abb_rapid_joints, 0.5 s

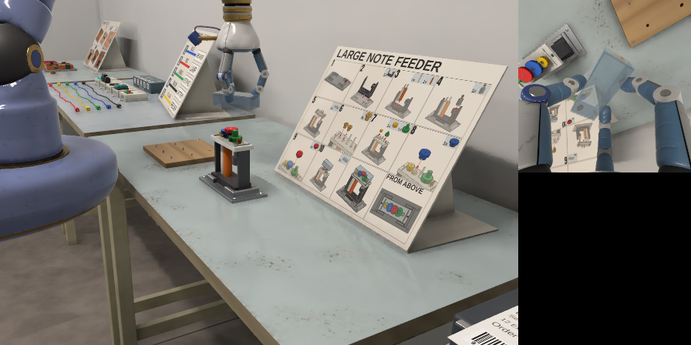R joints -52 38 -71 105 39 67 -62, 495 2 167, 1 0 -100, 87 49 1, 46, tips 0 -35 147, 25 15 146, -25 15 146. Torso joints 499. Base. Camera 10 -937 340, 47 82 -32, 87 -49 1
MoveAbsJ [-52.0,37.9,-71.4,104.6,39.2,66.6,-62.0], vmax, fine, tool0;
g_MoveTo 46.4;
Set_thumb [0.0,-34.7,146.9];
Set_index [25.3,15.4,145.8];
Set_middle [-25.0,15.1,145.9];
Set_torso [499.1];
Set_base [0.0,0.0,0.0];

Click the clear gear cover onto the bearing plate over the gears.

MoveAbsJ [-47.6,36.6,-81.3,113.2,39.2,66.5,-52.6], vmax, fine, tool0;
g_MoveTo 45.8;
Set_thumb [0.0,-30.2,145.9];
Set_index [27.3,13.9,146.1];
Set_middle [-28.1,14.2,146.0];
